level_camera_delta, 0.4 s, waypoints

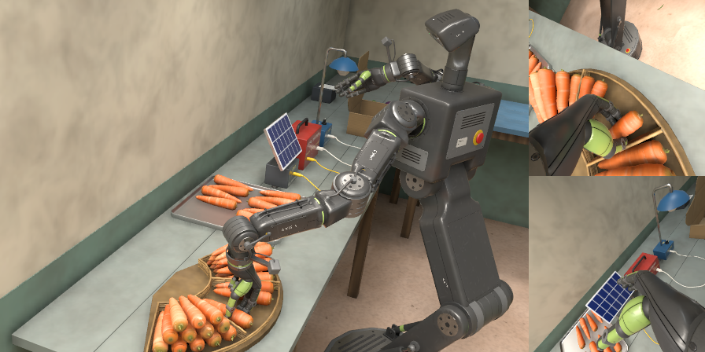R 323 526 1970, -82 49 -30, -21 24 95, 96, tips 15 -12 123, 21 106 124, 4 106 125, -13 107 122, -28 104 102. L 12 875 1156, -34 90 -27, -56 -42 -72, 26, tips 15 -26 124, 24 -68 126, 6 -66 126, -10 -43 56, -22 -42 51. Base. Camera 915, 4 41 91, 100 -9 0

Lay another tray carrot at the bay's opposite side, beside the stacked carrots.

R500500500500500500500 L500500500500500500505t500502500i500497500m500497500r500500500l501500500 B500500500
